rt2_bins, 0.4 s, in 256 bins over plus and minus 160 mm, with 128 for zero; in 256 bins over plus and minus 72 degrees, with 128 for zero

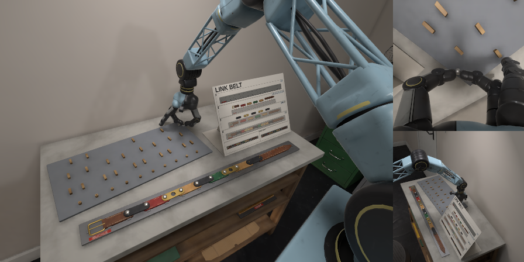R 814 -256 43, 4 3 -100, 82 57 5, 6, tips 0 -17 158, 30 102 173, 0 12 160, -30 100 174. Camera 161 298 633, 57 -57 -59, -67 -74 6

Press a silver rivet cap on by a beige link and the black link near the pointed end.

0 92 155 143 128 128 134 255 128 128 128 128 128 128 128 128 128 128 128 128
